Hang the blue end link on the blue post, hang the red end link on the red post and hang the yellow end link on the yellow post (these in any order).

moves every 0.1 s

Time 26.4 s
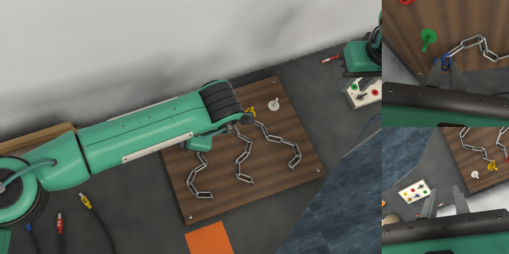C569 R577665336500600500400500494028e605629248 L496705321468595504489500401015e429640277

L497493500502514512500
L497495500502514512500
L497495501503513512500
L497496501504513511500
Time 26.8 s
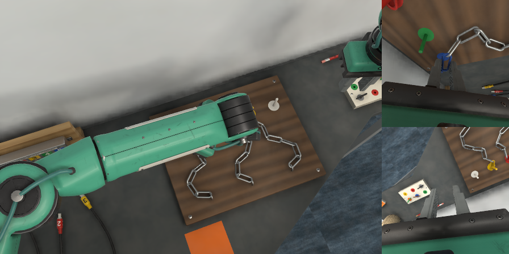C569 R577665336500600500400500494028e605629248 L495703322454588515470500405015e436638275

L496497501504513511500
L496497500504513511500
L497497500505512510500e506501497
L498497500504509507500
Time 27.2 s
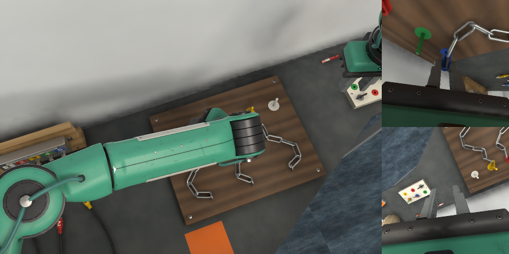C569 R577665336500600500400500494028e605629248 L494702323446579529453500412015e438636273

hold
hold
hold
L495499501500500499500
L490499502499500498500
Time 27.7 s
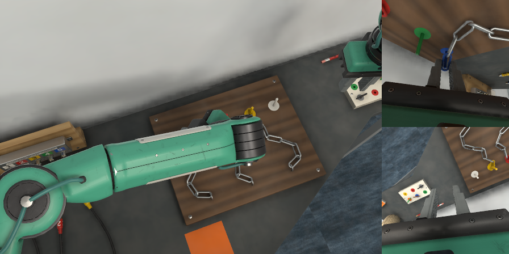C569 R577665336500600500400500494028e605629248 L493702323445578531451500413015e438636273

L489499503
L490499503
L493499503
L493499502500500499500
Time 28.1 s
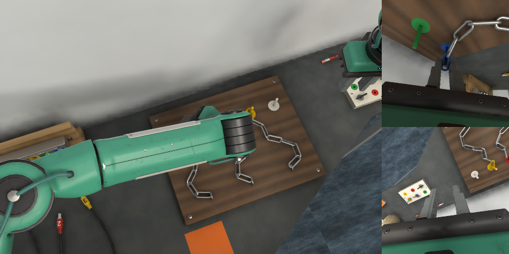C569 R577665336500600500400500494028e605629248 L490702325446579530451500413015e434635275

L495501501498500496500
L497503500496500493500
L499507499493500488500
L500509498492500484500
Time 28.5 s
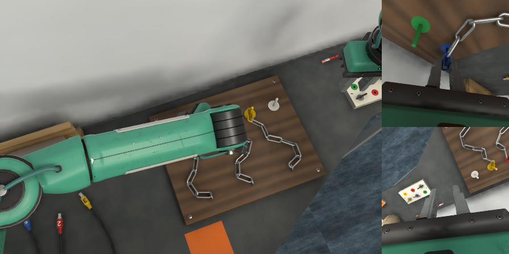C569 R577665336500600500400500494028e605629248 L489704325454585525451500413015e429636277

L500510498491500482500e473516508
L500511497490500482500
L500511498490500482500
L500509499491500483500
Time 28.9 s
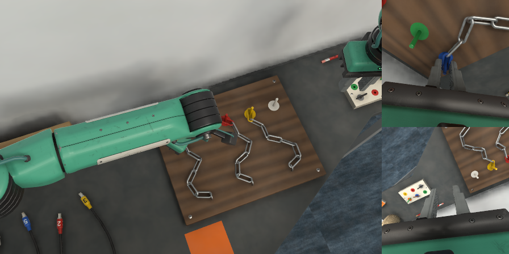C569 R577665336500600500400500494028e605629248 L489709325478597512451500413015e416642280

L500505499494500489500
hold
hold
hold
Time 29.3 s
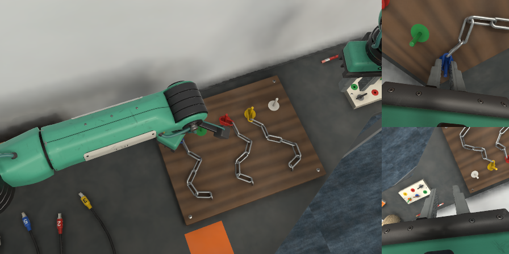C569 R577665336500600500400500494028e605629247 L489710325487599507451500413015e412645280

L499499499501500500515
hold
L499499499500500500500
hold
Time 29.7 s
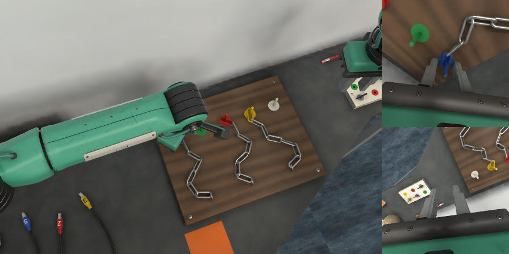C569 R577665336500600500400500494028e605629248 L489710325487599508451500413030e412645280

L499492498499500498500
L499478498498500496500
L500465497497500494500
L502457493496500493500
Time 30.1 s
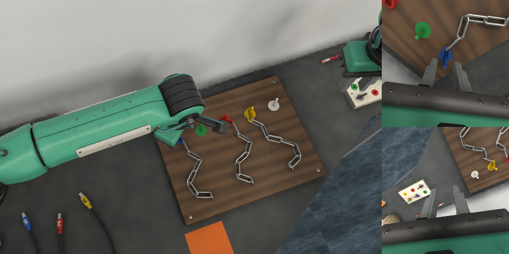C569 R577665336500600500400500494028e605629248 L489703325492600505451500413030e410642281

L504456486497500494500
L507457478498500496500
L507464476498500497500
L506472481498500498500
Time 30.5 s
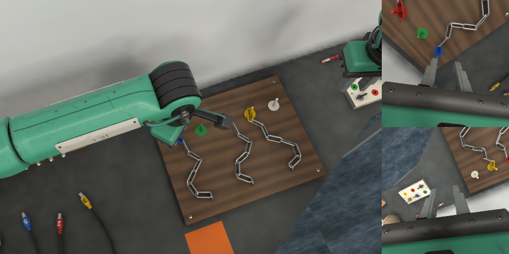C569 R577665336500600500400500494028e605629247 L492686317499600501451500413030e406634280

L503483488
L501492494500500499500
hold
hold
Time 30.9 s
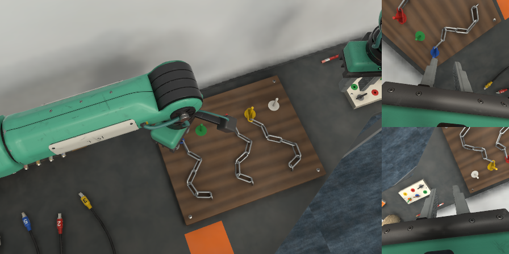C569 R577665336500600500400500494028e605629248 L493682315500600501451501413030e405632280

hold
hold
hold
hold
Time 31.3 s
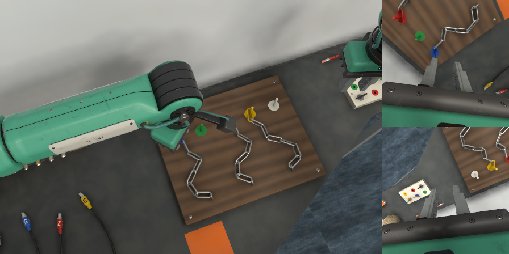C569 R577665336500600500400500494028e605629248 L493682315500600500451500413030e405632280

hold
hold
hold
hold
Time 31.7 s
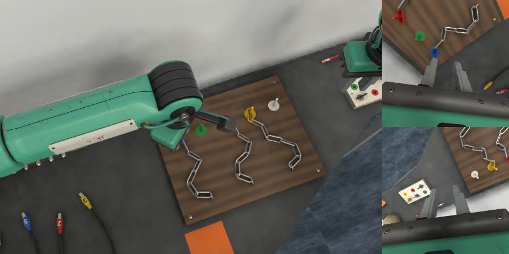C569 R577665336500600500400500494028e605629248 L493682315500600500451500413030e405632280

done
